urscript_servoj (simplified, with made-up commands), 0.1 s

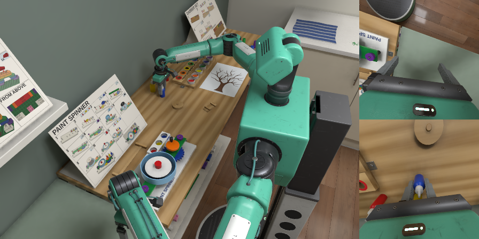R joints 77 58 -83 91 -97 86 -139, 619 -396 39, 0 0 -100, 15 99 0, 29. L joints 80 85 -76 127 91 -94 42, 414 413 137, 0 0 -100, 0 100 0, 110. Torso joints 678. Base. Camera 117 827 1050, 23 -69 -68, -95 -31 0
right: servoj([1.3371, 1.0127, -1.4416, 1.5862, -1.6985, 1.4984, -2.4255])
right: rq_move(187)
left: servoj([1.3950, 1.4814, -1.3285, 2.2231, 1.5962, -1.6345, 0.7399])
left: rq_move(0)
set_torso([0.678])
set_base([0.000, 0.000, 0.0000])

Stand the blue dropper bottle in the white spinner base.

right: servoj([1.3376, 1.0122, -1.4416, 1.5842, -1.6974, 1.5001, -2.4275])
right: rq_move(203)
set_base([0.000, 0.000, 0.0003])
